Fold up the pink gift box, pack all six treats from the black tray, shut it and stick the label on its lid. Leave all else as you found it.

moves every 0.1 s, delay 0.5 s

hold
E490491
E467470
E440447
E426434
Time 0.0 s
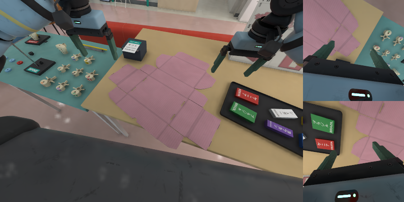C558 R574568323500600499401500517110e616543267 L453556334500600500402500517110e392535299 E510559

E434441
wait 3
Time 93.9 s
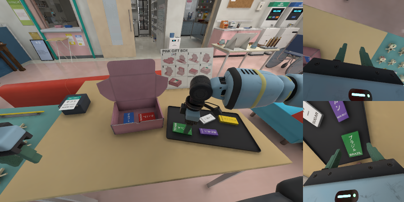C541 R541606324500600500476500403078e610534293 L412578275500600500401500484040e359532218 E491541

R500502500
hold
R500500500500500500497
hold
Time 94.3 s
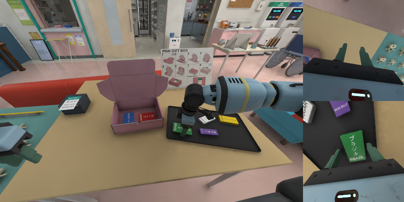C541 R541614325500600500477500403078e609538295 L412578275500600500401500484040e359532218 E491541

R500500500500500500497
R500500500500500500497
R500500500500500500497
R500500500500500500497
R500500500500500500497
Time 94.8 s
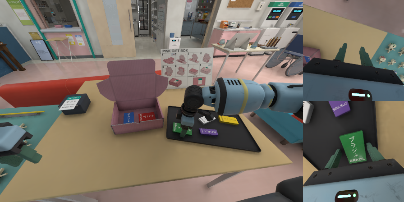C541 R541615325500600500477500403075e609538295 L412578275500600500401500484040e359532218 E491541

R500500500500500500497
R500500500500500500497
R500500500500500500497
R500500500500500500497
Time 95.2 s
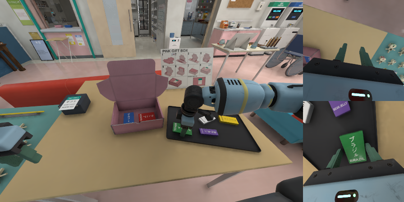C541 R541615325500600500477500403069e609538295 L412578275500600500401500484040e359532218 E491541

R500500500500500500497
R500500500500500500497
R500500500500500500497
R500500500500500500497
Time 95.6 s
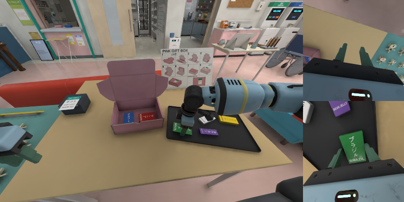C541 R541615325500600500477500403063e609538295 L412578275500600500401500484040e359532218 E491541

R500500500500500500497
R500500500500500500497
R500500500500500500497
R500500500500500500497
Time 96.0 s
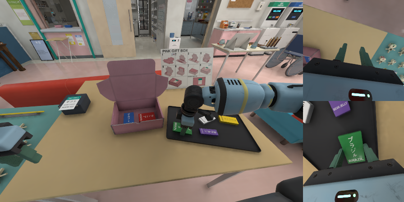C541 R541615325500600500477500403058e609538295 L412578275500600500401500484040e359532218 E491541

R500500500500500500497
R500500500500500500497
R500500500500500500497
R500500500500500500497
R498488500500499500497e497491501
R493467501500498500497e496482501
R485454503500496500497e492478504
R476454504500494500497e482478507
R466461506500493500497
R458472508500492500497
R452483509500492500497
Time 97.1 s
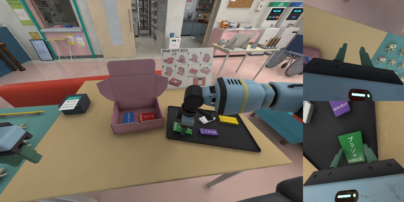C541 R539609325500600500478500402057e608535295 L412578275500600500401500484040e359532218 E491541

R449493510500492500497
R448499511500493500497e450499513
R448500511500493500497e448500510
R448500510500493500497e446502507
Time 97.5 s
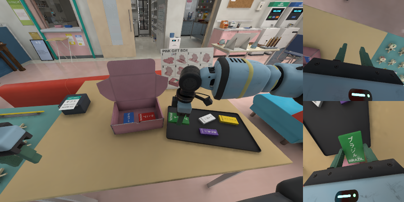C541 R528593327500600500486500401057e597527299 L412578275500600500401500484040e359532218 E491541

R448501510500492501497e446505504
R448501511500492501497
R448501511501493500497
R451508510501494500500
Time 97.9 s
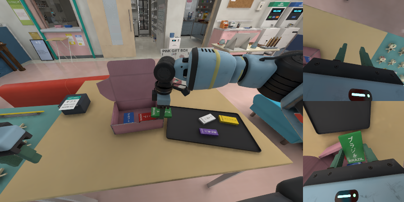C541 R503590332501600500499500400057e575527305 L412578275500600500401500484040e359532218 E491541

R458520509501494500500
R471535507501496501497
R486546504501498501497e482525495
R497544502501499500497e492521498
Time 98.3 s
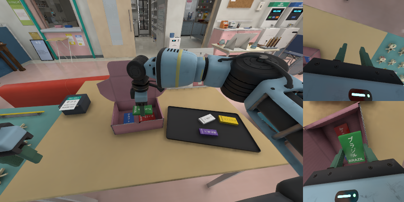C541 R483591336500600499509499400057e550530305 L412579275500600500401500484040e359532218 E491541

R501529501500500500497
R501514501500500500514
hold
hold
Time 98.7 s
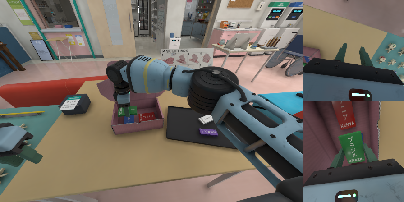C541 R468601339500600499517499401057e534540301 L412579275500600500401500484040e360532218 E491541

hold
R501488500
R501467500
R508454500501501500500
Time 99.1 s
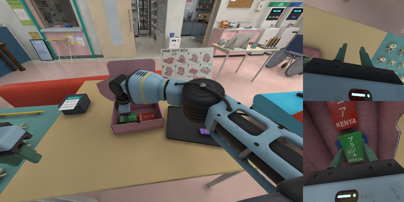C541 R467612339500600499517499402070e533544301 L412578275500600500401500484040e359532218 E491541

R520456499500502500500e527472507
R534467500500503500500e540474509
R545481501500503500500
R551492500499504500500
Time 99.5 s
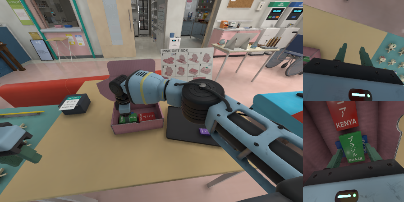C541 R468608339501600500517499402071e534540301 L412578275500600500401500484040e359532218 E491541

R552498500499504500500
R552500500500504500500e552496501
R553500500500504500500e550495497
R553500500500505500500e549496494
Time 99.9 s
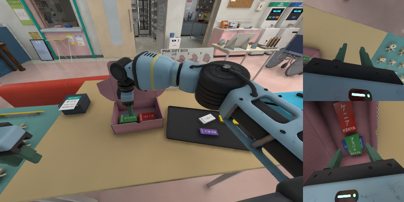C541 R481591339500600501514501401071e550530305 L412578275500600500401500484040e359532218 E491541

R553501499499505500500e546499492
R552500500499504500500e544498489
R553500500500504499500
R553500500500504499500
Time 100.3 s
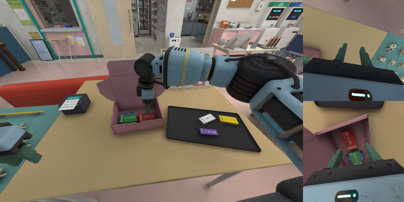C541 R501590339500600501508501400071e573528306 L412579275500600500401500484040e359532218 E491541

R553500500500504500500
R552500499499504500500e539503480
R552500499499504500500e535500479
R552500500500504499500
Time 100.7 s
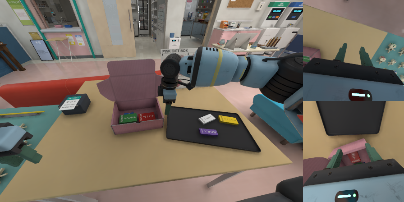C541 R523590339500600500501500400071e593528301 L412578275500600500401500484040e359532218 E491541

R552500500500504499500
R553501500500504500500
R553503500500504500500
R552506500500505500500e524506476
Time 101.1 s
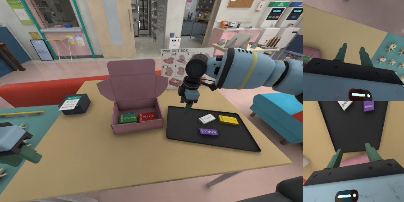C541 R546590339500600500495500400071e611529292 L412578275500600500401500484040e359532218 E491541

R551509500500505499500e521505477
R550512499500504499500e519507478
R549516499500504500500e516508480
R549519500500504500500
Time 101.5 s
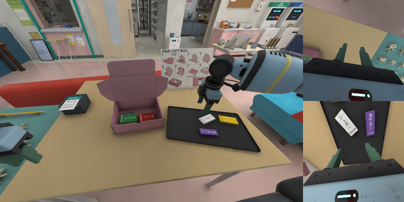C541 R569591339500600500489500401071e624532282 L412579275500600500401500484040e359532218 E491541

R549520500500504500500
R538516500500503499500
R518508500500502499500
hold
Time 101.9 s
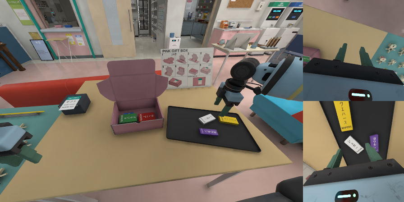C541 R591595339500600500483500402071e633535272 L412578275500600500401500484040e359532218 E491541

hold
hold
hold
R498511500500500500497
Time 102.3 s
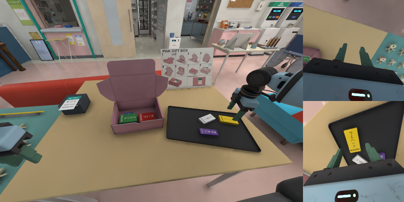C541 R609602339500600500478500403071e636538267 L412578275500600500401500484040e359532218 E491541

R496523500500500501497
R497527500
R499523500
R499516500
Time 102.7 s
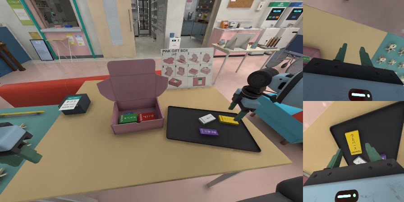C541 R609602339500600500477500403071e636538267 L412578275500600500401500484040e359532218 E491541

R499509500
R500504500
hold
hold
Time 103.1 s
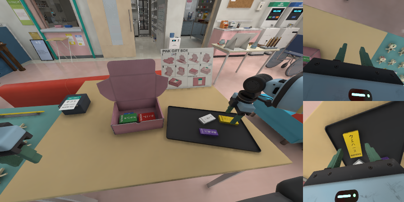C541 R608611339500600500477500403068e635540268 L412578275500600500401500484040e359532218 E491541

R500500500500500500497
R500500500500500500497
R500500500500500500497
hold
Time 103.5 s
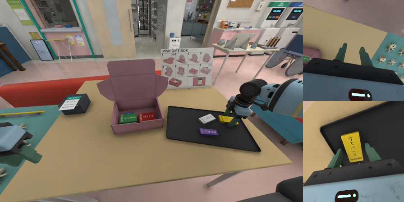C541 R608615339500600500477500403068e635541269 L412578275500600500401500484040e359532218 E491541

R500500500500500500497
hold
R500500500500500500497
hold
